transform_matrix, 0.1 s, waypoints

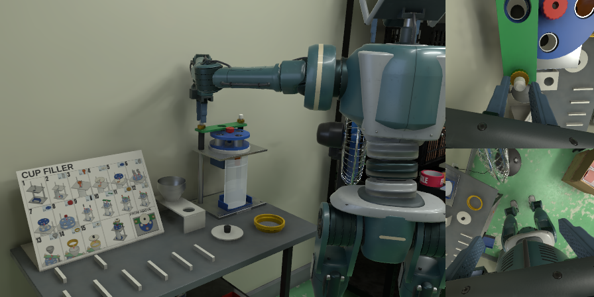R 288 -12 674, 0 0 -100, 0 -100 0, 110. L 391 622 358, 0 0 -100, -82 -57 0, 29. Base. Camera -1196 254 705, 95 17 -27, 18 -98 3
right matrix: 1.000 0.000 0.000 0.288 0.000 -1.000 0.000 -0.012 0.000 0.000 -1.000 0.674; gripper: 0.110
left matrix: 0.570 -0.821 -0.003 0.391 -0.821 -0.570 -0.003 0.622 0.000 0.004 -1.000 0.358; gripper: 0.029
base: 0.000 0.000 0.000

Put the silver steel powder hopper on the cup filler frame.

left matrix: 0.570 -0.821 0.002 0.390 -0.821 -0.570 0.004 0.623 -0.003 -0.004 -1.000 0.369; gripper: 0.026
